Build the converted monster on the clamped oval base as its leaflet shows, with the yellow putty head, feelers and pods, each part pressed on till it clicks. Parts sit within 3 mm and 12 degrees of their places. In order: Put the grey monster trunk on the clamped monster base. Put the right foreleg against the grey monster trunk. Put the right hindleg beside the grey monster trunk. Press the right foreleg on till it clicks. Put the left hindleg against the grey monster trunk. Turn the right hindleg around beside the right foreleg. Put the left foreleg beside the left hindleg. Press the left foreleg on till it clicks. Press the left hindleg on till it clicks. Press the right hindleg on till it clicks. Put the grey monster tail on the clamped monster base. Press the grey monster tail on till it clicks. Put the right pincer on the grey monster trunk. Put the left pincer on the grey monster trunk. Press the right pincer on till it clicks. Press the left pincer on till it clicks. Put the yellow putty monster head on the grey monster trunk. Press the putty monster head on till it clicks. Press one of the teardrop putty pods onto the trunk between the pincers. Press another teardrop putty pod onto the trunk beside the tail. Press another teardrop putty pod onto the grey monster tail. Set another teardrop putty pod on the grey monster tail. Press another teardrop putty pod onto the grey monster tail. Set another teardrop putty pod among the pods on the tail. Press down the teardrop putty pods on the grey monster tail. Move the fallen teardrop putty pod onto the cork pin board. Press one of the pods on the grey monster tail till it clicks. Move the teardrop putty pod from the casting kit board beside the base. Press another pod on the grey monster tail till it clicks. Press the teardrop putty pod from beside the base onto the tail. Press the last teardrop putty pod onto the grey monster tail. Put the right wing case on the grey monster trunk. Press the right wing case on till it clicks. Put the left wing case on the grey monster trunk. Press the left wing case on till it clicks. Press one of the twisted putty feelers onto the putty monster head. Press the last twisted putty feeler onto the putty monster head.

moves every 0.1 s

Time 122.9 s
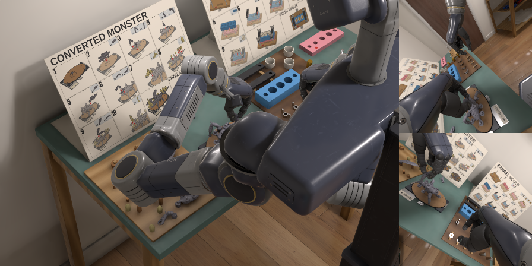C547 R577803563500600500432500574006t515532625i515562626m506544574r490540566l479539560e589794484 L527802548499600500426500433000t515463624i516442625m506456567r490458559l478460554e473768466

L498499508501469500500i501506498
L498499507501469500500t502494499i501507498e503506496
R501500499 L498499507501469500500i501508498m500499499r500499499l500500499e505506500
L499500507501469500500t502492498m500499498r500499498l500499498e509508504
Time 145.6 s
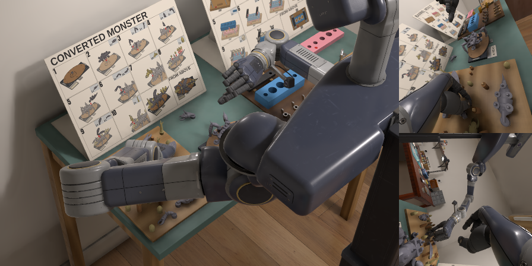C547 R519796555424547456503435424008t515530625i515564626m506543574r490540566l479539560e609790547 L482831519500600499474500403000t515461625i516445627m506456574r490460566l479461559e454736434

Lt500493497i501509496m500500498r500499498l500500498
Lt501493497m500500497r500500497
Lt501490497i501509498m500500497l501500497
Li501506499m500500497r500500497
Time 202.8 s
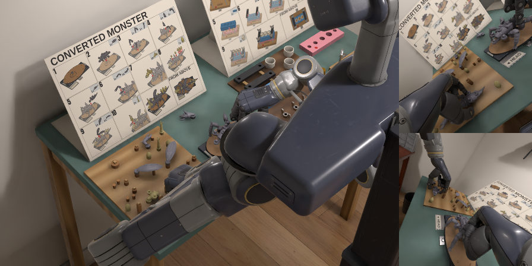C547 R532822554468594487408466481000t521544581i517549625m506543574r490540567l477538560e609800506 L497832504501600500560499420022t515479624i515428625m507456575r490460566l479461560e467765420

R500514499
R500514499i500498499
Ri500497499
hold
Ri500498499
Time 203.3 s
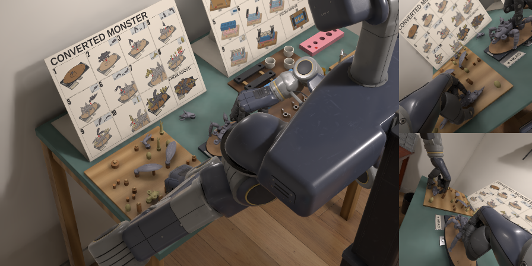C547 R532823554467594487408465482000t521544581i517548625m506543574r490540567l477538560e609800505 L497832504501600500560500420022t515479624i515428625m507456575r490460566l479461560e467765420

R501513500i500498499
R501507500i500497499 Li500501500
R502500500
R501493500
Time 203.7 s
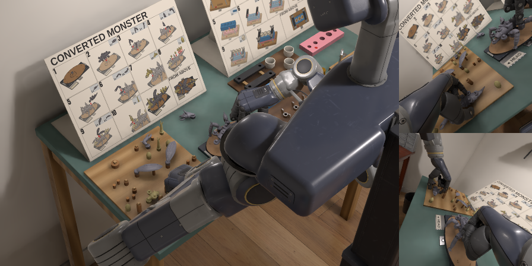C547 R532822554469594487408467481000t521544581i517549625m506543574r490540567l477538560e609800506 L497832504501600500560499420021t515479624i515429625m507456575r490460566l479461560e467765420

R501487500i500497499
R496483504 Li500499501
R490483510i500501500 Li500498501
R484490518i500502501
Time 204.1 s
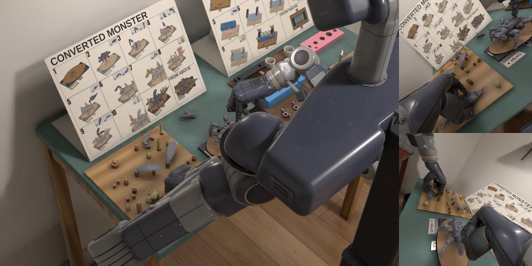C547 R529816558469594487407467481000t521544580i518546624m506543574r490540567l477538560e610800513 L497831504501600500560500420022t515479624i515428626m507456575r490460566l479461560e467765420

R481498521
R487506514i500502501
R495511505
R500511500501500501500
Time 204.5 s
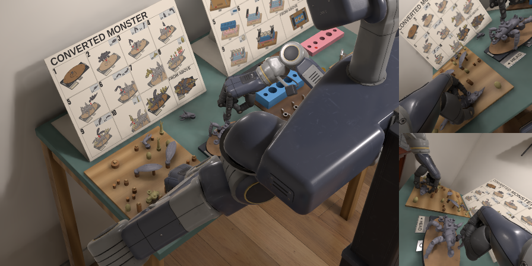C547 R524819563469594486407467481000t521544581i518548625m506543574r490540567l477538560e611799522 L497831504501600500560499420022t515479624i515429626m507456575r490460566l479461560e467765420

R501509499 Li499498500
R501508500
R500508500
R500507499
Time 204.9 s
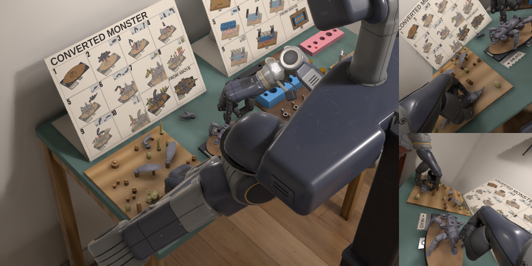C547 R524822563469594487408466481000t521544581i518547624m506543574r490540567l477538560e611799521 L498831504501600500560499420022t515479624i515428626m507456575r490460566l479461560e467765420

R500509500i499501500
R500512500 Li500499499
R500515500
R500515501i499502501 Li500500499
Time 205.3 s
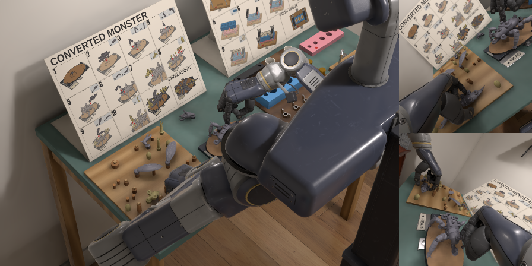C547 R523822562467594487408465481000t521544581i517546624m506543574r490540567l477538560e611799520 L498831504501600500560500420022t515479624i515427625m507456575r490460566l479461560e467765420

Ri499503501 Li500501500
Ri499502501
Ri499501500 Li500501501
Ri499502501 Lt500497500i500502500
Lt500496500i500504500
Lt500496500i500505500
